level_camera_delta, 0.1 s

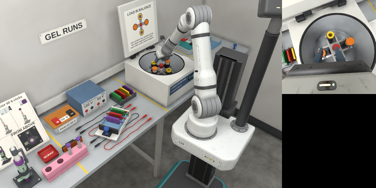R 126 895 1454, -26 83 50, 88 -1 47, 40. Base. Camera 1117, 0 63 78, 100 0 0

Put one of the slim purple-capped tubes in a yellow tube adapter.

R465495456500487501500 B500500500
